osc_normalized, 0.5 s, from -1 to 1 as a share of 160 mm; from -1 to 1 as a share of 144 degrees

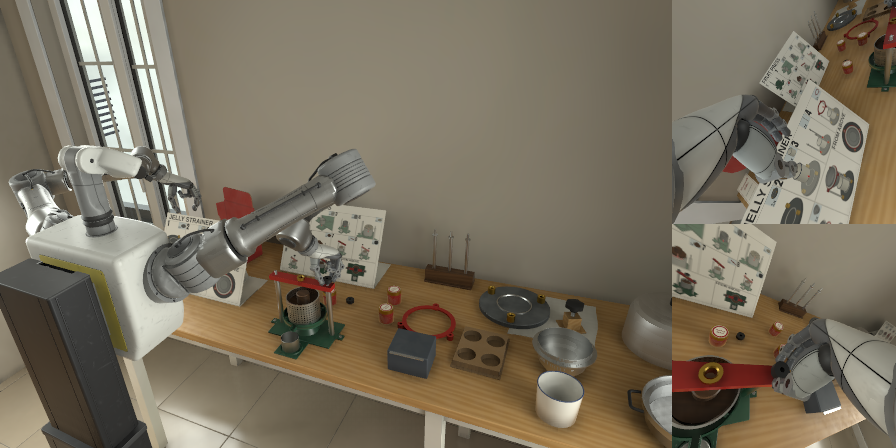R 520 -317 224, 0 0 -100, 88 -48 0, 22, tips 16 33 134, 26 71 135, 6 70 135, -11 47 60. L 605 309 343, 0 0 -100, -78 63 0, 42, tips 14 -22 134, 25 -80 135, 7 -80 135, -11 -43 71. Base. Camera -559 -941 995, 80 43 -43, 45 -89 -6

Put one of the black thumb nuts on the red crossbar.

[0.013, 0.009, -0.003, 0.000, 0.000, -0.319, 0.88, 0.006, 0.019, -0.008, 0.000, -0.012, -0.006, 0.000, -0.006, -0.006, 0.000, 0.000, 0.000, 0.002, 0.004, -0.002, 0.000, 0.000, 0.000, 0.19, 0.000, 0.000, 0.000, 0.000, 0.000, 0.000, 0.000, 0.000, 0.000, 0.000, 0.000, 0.000, 0.000, 0.000, 0.000]
